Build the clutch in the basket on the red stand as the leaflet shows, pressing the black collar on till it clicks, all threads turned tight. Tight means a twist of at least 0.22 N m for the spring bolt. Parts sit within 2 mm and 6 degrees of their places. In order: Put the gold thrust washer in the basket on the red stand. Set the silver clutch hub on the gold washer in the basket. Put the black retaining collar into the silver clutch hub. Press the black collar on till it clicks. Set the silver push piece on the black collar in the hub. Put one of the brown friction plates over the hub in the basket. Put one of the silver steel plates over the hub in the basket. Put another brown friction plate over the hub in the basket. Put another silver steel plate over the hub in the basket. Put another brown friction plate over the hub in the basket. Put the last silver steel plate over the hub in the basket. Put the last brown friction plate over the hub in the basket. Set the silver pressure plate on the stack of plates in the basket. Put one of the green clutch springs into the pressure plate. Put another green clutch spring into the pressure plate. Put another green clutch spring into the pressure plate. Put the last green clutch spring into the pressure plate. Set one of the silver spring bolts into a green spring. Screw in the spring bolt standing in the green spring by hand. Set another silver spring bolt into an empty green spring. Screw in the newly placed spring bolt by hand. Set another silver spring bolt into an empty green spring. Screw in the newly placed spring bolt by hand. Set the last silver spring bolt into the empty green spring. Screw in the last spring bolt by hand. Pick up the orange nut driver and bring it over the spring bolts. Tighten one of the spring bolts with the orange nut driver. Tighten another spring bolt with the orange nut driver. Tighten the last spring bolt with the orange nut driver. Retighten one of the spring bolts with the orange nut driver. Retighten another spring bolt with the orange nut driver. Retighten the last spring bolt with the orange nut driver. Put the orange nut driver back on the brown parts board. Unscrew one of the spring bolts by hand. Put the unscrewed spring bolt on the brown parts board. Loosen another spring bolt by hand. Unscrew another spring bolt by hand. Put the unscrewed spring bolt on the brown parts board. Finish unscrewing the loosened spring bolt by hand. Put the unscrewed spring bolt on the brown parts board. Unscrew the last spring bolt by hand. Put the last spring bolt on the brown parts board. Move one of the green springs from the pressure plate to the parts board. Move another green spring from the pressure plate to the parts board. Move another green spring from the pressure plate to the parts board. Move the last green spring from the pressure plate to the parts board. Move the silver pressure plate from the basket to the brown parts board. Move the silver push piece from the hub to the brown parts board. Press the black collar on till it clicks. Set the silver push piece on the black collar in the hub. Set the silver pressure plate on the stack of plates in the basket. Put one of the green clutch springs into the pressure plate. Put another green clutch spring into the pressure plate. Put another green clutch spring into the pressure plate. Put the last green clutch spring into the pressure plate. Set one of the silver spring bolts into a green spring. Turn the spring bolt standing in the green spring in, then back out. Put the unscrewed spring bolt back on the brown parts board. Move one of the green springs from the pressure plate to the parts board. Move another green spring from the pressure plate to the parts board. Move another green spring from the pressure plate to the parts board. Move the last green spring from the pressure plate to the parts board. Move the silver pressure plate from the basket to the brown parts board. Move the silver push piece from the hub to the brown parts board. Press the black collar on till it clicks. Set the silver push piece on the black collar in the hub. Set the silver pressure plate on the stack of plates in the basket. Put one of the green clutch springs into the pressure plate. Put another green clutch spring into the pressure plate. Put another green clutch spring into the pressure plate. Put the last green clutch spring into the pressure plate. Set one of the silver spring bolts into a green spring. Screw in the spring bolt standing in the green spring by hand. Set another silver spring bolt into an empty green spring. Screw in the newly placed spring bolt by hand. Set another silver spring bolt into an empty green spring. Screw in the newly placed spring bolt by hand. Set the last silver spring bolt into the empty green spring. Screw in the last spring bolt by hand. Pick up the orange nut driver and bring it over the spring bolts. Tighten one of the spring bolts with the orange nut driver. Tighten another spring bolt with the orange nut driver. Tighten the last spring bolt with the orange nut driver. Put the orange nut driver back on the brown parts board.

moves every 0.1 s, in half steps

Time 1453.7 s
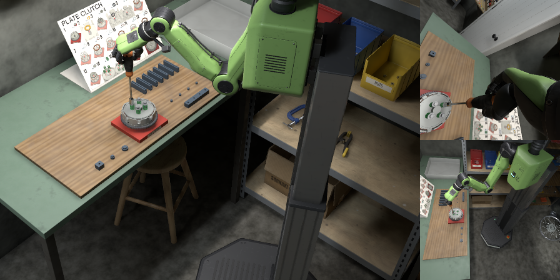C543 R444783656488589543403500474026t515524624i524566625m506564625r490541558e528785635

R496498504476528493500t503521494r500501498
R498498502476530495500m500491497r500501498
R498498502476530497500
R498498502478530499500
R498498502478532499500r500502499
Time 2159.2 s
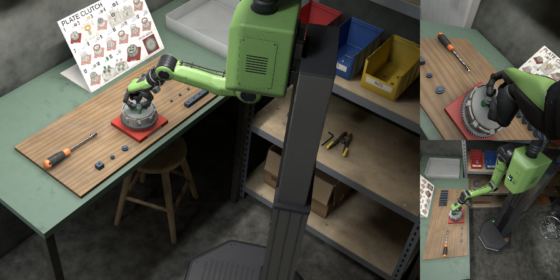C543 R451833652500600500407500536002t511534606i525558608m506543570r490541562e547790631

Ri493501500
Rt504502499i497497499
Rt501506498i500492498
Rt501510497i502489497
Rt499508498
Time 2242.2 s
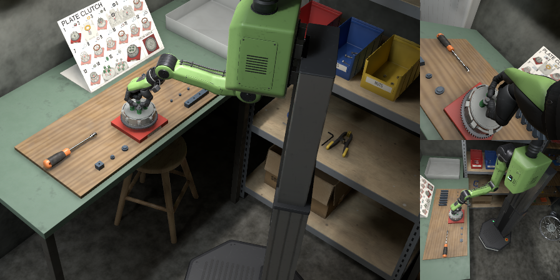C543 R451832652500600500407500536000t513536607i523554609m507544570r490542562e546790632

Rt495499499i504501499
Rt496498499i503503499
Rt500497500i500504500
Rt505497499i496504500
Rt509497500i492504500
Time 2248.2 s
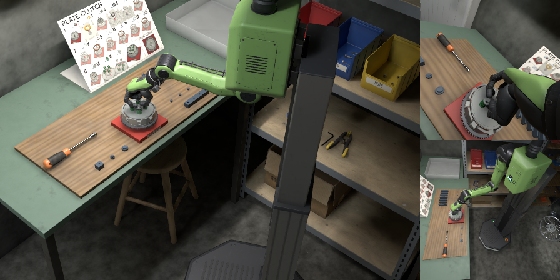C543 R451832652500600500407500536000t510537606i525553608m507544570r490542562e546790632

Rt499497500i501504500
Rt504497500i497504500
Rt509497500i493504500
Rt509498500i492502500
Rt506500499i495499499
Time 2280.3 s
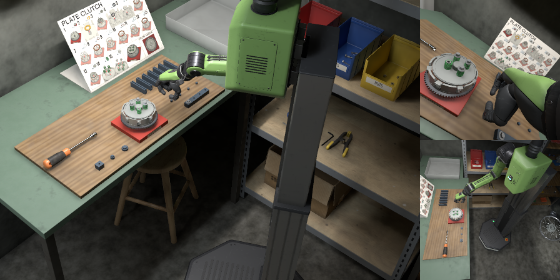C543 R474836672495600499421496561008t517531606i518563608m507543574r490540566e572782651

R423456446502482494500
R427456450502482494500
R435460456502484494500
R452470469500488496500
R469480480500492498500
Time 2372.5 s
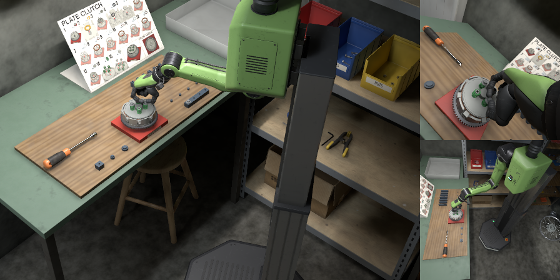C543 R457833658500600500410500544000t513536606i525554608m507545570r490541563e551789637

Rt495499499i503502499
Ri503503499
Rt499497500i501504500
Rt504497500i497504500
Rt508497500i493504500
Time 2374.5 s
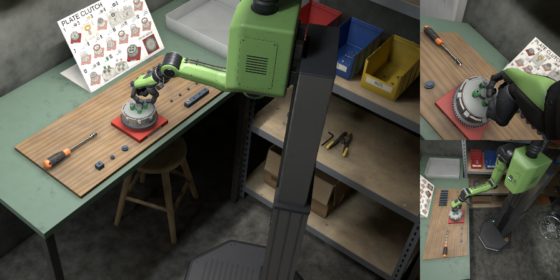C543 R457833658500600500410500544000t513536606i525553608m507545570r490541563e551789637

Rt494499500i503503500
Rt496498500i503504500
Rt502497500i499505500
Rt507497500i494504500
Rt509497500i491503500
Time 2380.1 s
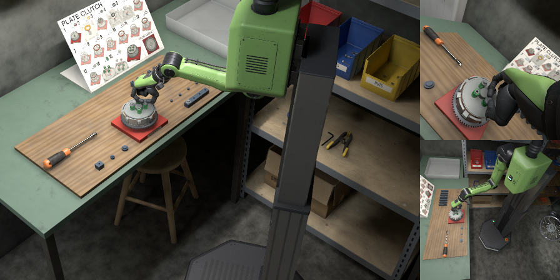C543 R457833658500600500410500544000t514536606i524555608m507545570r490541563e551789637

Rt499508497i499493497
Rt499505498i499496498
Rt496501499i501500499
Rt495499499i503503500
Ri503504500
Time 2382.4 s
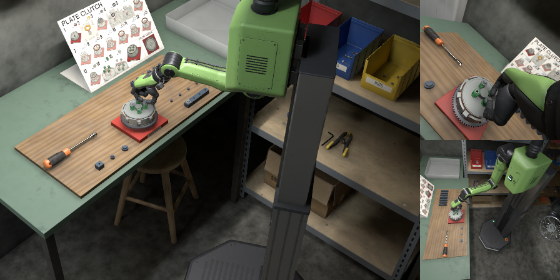C543 R457833659500600500410500544004t518533607i518561608m506543574r490540566e551789637

R500498500
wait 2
Rt500504500i501496500
Ri501495500
Ri501495500
Rt500498500i500495500
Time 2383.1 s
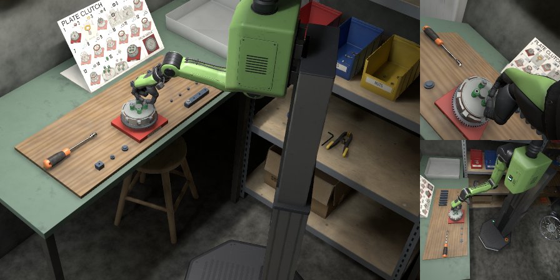C543 R457833659500600500410500544000t518536607i519557608m506543574r490540566e551789637

Rt500499499i500499499
Rt500502498i500497498m500500499r500500499
Rt501504497i501496497m500500497r500500497
hold
Rt501505498i501495498m500500497r500500497
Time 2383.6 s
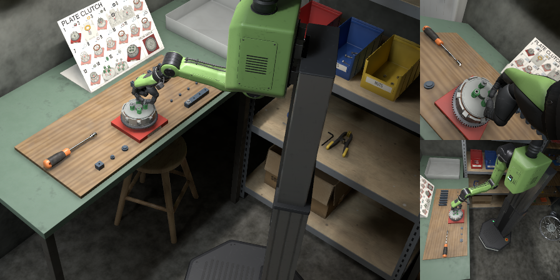C543 R457833659500600500410500544000t518535606i519556608m506544571r490540563e551789637

Rm500500497r500500497
Rm500500497
Rm500500497r500500497
hold
Rm500500497r500501497
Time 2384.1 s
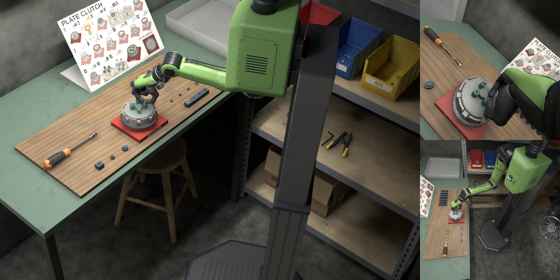C543 R457833659500600500410500544000t518535606i519556608m506544567r490540559e551789637

hold
Rm500500497r500501498
hold
hold
Rm500501499r500501499
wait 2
Rt500502499i500499499m500499502r500499501
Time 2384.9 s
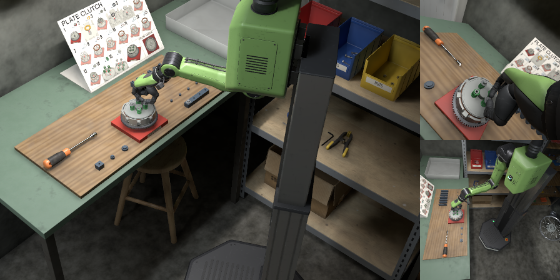C543 R457833659500600500410500544001t518535606i519556608m506545563r490543556e551789637

Rt500498500i500504500m500499503r500499503
Ri500505500m500499503
Rt501497500m500500503r500499503
hold
Ri499500500m500500502r500500502
Rt501500500
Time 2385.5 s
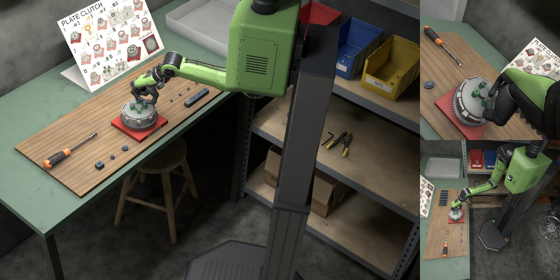C543 R457833659500600500410500544005t519532606i518561608m506543568r490541560e551789637

Rt500503499i500496499m500500501
Rt500506499i501493499m500500501r500500501
Rt500508498i501491498
Rt499506499i501493498m500500501
hold
Rt498506498i502493497m500500501r500500501
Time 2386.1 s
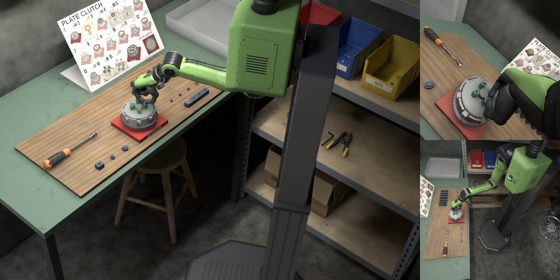C543 R457832658500600500410500544000t518535607i518556609m506543569r490541562e551789637

Rt498506497
Rt498507497i503493497
Rt497508497
Ri502493497
Rt498508497i500492497
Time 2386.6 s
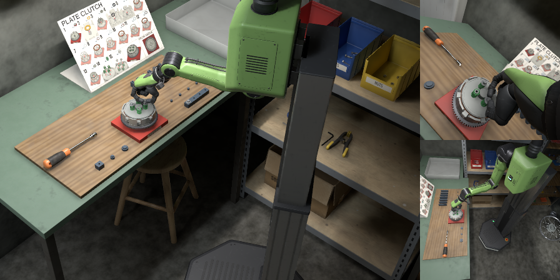C543 R457833658500600500410500544000t514536607i523555609m506543570r490541562e551789637

Ri499493496
Rt497501499i502499499m500500501
Rt495499499i503502499
Rt495498499i503503499
Rt500497500i501505500
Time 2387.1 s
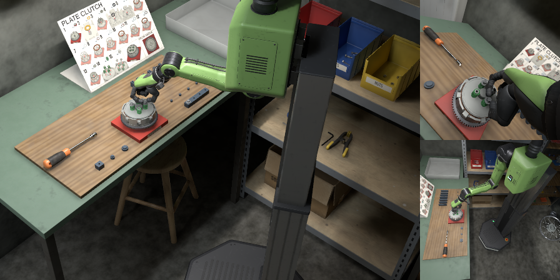C543 R457833659500600500410500544000t509536606i527555608m506543571r490541562e551789637

Rt505497500i496505500
Rt509497500i492504500
Rt509498500i492502500
Rt505500500i495499500
Rt502504499i499494499
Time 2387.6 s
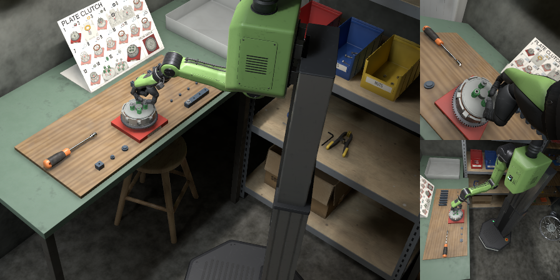C543 R457833659500600500410500544004t518533607i519560608m506543571r490541562e551789637

Rt501507498i501491498
Rt499507498i501491498
hold
Ri501494497
Rt498507497i502494497
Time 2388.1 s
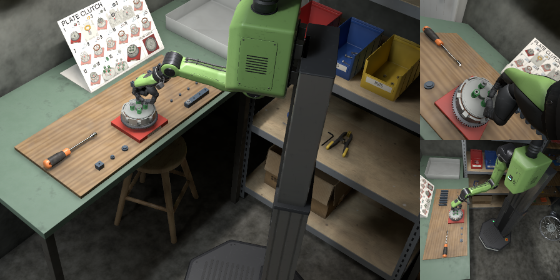C543 R457832659500600500410500544000t518535607i518556609m506543571r490541562e551789637

hold
Rt497508497i503493497
hold
Rt498508497
Rt499508497i500492496
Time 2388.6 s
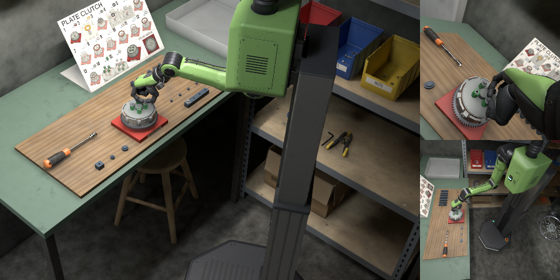C543 R457833658500600500410500544000t514536607i523555609m506543571r490541562e551789637

Rt496502499i502498499
Rt495500499i503500499
Rt495498499i504503499
Rt498497500i502504500
Rt503497500i498505500
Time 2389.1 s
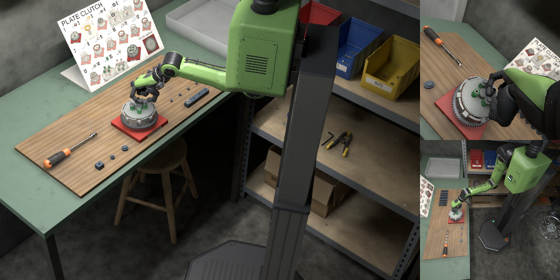C543 R457833659500600500410500544000t508535606i527557608m506543571r490541562e551789637

Rt508497500i493504500
Rt510497500i492503500
Rt507499500i494500500
Rt503502499i497496499
Rt501506498i500492498
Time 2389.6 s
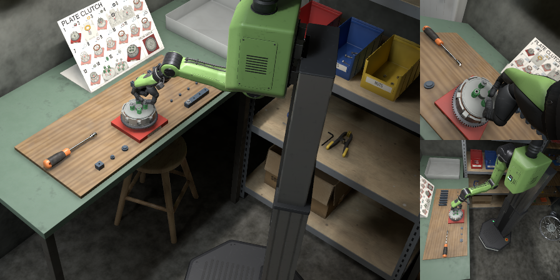C543 R457833659500600500410500544002t519534606i518558608m506543571r490541562e551789637

Rt500508498i501491498
Rt499506498
hold
Rt498507497i502494497
Rt497507497i502493497
Ri503493497
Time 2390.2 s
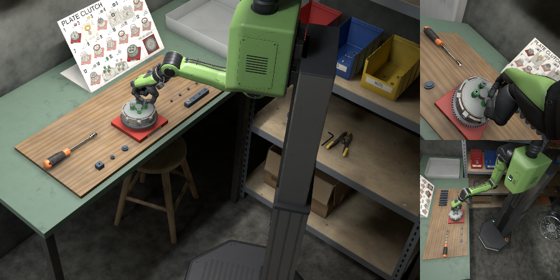C543 R457832659500600500410500544000t517535607i520556609m506543571r490541562e551789637

Rt498508497
Rt498508497
Ri500492496
Rt499508497
Rt496501499i503499499
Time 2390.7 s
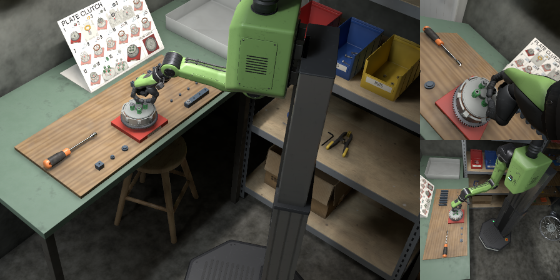C543 R457833658500600500410500544000t513537607i525554609m506543571r490541562e551789637

Rt494498499i503503499
Rt496498499
Rt501497500i500505500
Rt506497500i495504500
Rt509497500i492504500
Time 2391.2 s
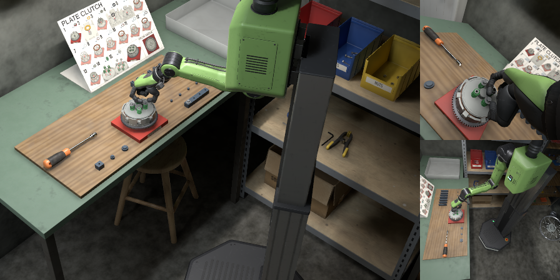C543 R457833659500600500410500544002t511534606i526559608m506543571r490541562e551789637

Rt508498500i492501500
Rt505501500i496498500
Rt502505499i499494499
Rt500508498i501491498
Rt499507498i501492498
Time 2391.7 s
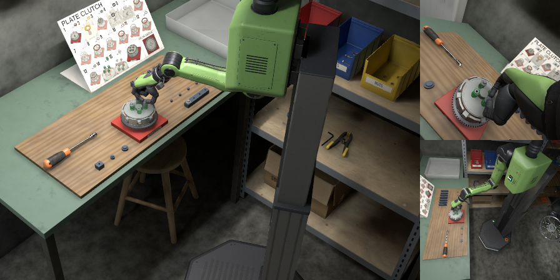C543 R457833659500600500410500544000t519535606i518557608m506543571r490541562e551789637

hold
Rt499506497i502493497
Rt498506497
Rt497507497
Ri502493497
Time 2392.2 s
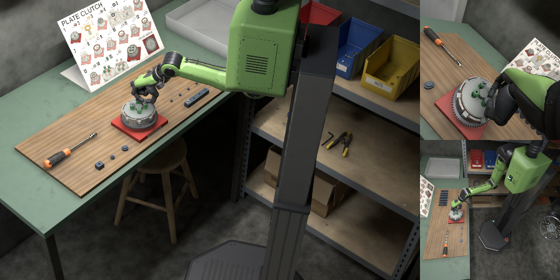C543 R457832659500600500410500544000t516535607i520556609m506543571r490541562e551789637

Rt498508497i502493497
Rt499508497i502493497
Rt499508497i500493497
Rt497501499i502499499
Rt495499499i503501499
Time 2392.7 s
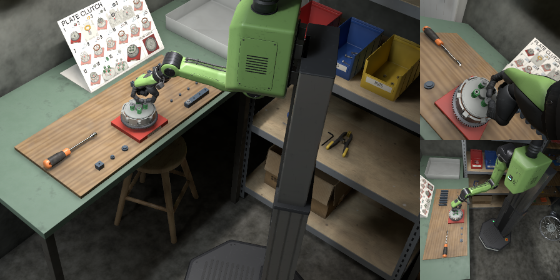C543 R457832659500600500410500544000t512537607i525554609m506543571r490541562e551789637

Rt495498500i503503500
Rt499497500i502504500
Rt504497500i497505500
Rt509497500i493504500
Rt509498500i491503500
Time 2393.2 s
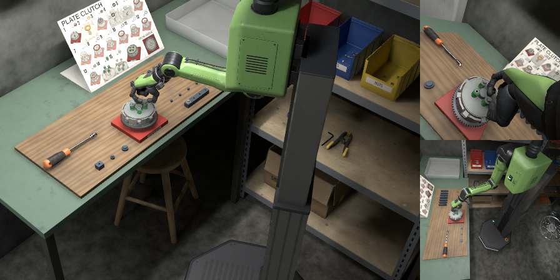C543 R457833659500600500410500544003t513533606i524560608m506543571r490541562e551789637

Rt506500500i494499500
Rt503503499i498495499
Rt501507498i501492498
Rt500507498i501491498
Rt499506498i501493498
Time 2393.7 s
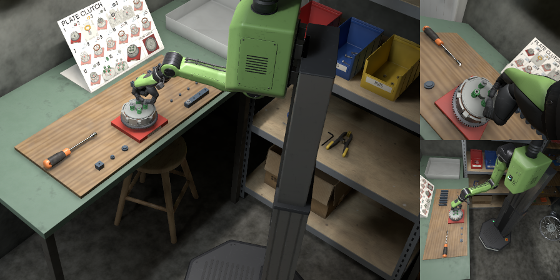C543 R457833659500600500410500544000t519535606i519556608m506543571r490541562e551789637

Rt498506498
Ri502494496
Rt498507497
Rt498507497i503493497
Rt497508497
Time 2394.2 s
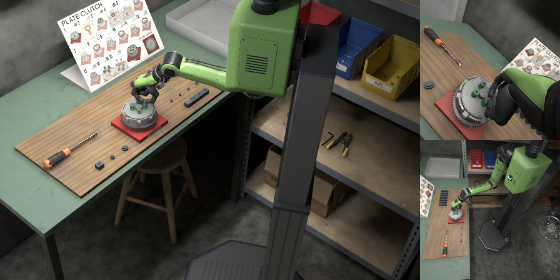C543 R457833659500600500410500544000t516536607i522556609m506543571r490541562e551789637

Ri502492497
hold
Rt499508497
Rt496500499i502501499
Rt494498499i503503499
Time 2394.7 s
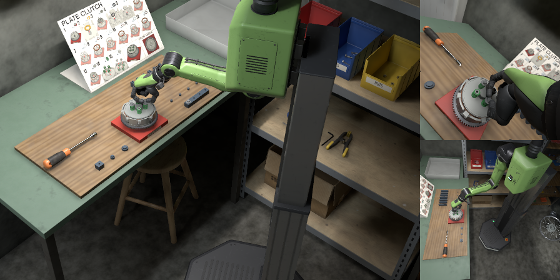C543 R457833658500600500410500544000t511537607i526554608m506543571r490541562e551789637

Rt497497499
Rt502497500i499505500
Rt507497500i494504500
Rt509497500i491504500
Rt507499500i493501500
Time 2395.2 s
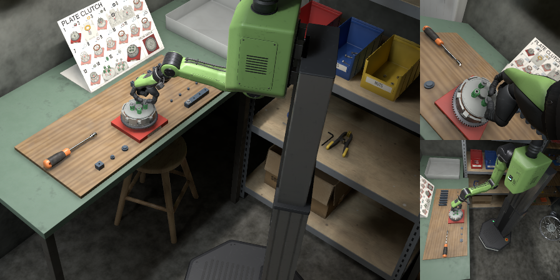C543 R457833659500600500410500544004t516533606i520560608m506543571r490541562e551789637

Rt504502500i497497500
Rt501505499i500493499
Rt500508498i501491498
Rt499506498i501493498
R500500500
Rt499506497i502493497
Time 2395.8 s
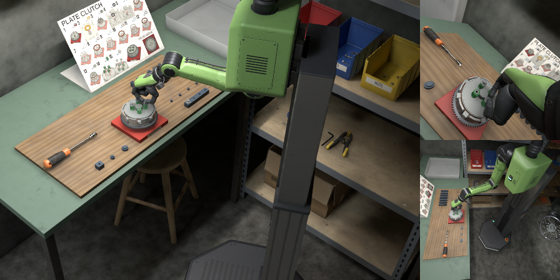C543 R457832659500600500410500544000t518535607i519556609m506543571r490541562e551789637

Rt498506497
Rt497507497i502493497
Ri502493496
Rt498508497
Rt498508497i501492496
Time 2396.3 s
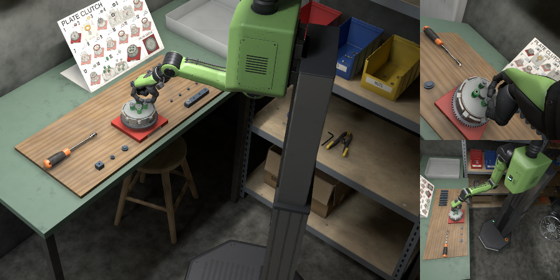C543 R457833659500600500410500544000t514536607i523555609m506543571r490541562e551789637

Rt499508497
Rt496501499i502499499
Rt495499499i503502499
Rt495498500i503503500
Rt500497500i501504500
